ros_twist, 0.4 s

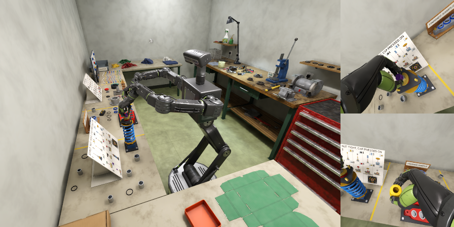R 497 -366 307, 9 49 -87, 98 -19 -1, 31, tips 15 22 124, 23 67 125, 6 68 125, -10 43 56, -22 42 51. L 551 -123 312, 0 1 -100, -100 1 0, 13, tips 15 -31 124, 24 -58 126, 6 -60 125, -9 -40 59, -21 -41 53. Base. Camera 607 951 929, -30 -80 -51, -94 35 0

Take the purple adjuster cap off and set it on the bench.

right_twist: {linear: {x: -0.002, y: 0.000, z: 0.001}, angular: {x: 0.00, y: 0.00, z: 0.00}}
right_gripper: {position: 0.016}
right_thumb: {thumb_x: 0.000, thumb_y: 0.000, thumb_z: 0.000}
right_index: {index_x: 0.000, index_y: 0.000, index_z: 0.000}
right_middle: {middle_x: 0.000, middle_y: 0.000, middle_z: 0.000}
right_ring: {ring_x: 0.000, ring_y: 0.000, ring_z: 0.000}
right_little: {little_x: 0.000, little_y: 0.000, little_z: 0.000}
left_twist: {linear: {x: -0.003, y: 0.001, z: 0.013}, angular: {x: 0.00, y: 0.00, z: 0.00}}
left_gripper: {position: 0.000}
left_thumb: {thumb_x: -0.001, thumb_y: 0.003, thumb_z: 0.001}
left_index: {index_x: 0.001, index_y: -0.003, index_z: 0.000}
left_middle: {middle_x: 0.000, middle_y: -0.002, middle_z: 0.000}
left_ring: {ring_x: -0.001, ring_y: -0.002, ring_z: -0.003}
left_little: {little_x: 0.000, little_y: -0.001, little_z: -0.003}
cmd_vel: {linear: {x: 0.000, y: 0.000}, angular: {z: 0.000}}
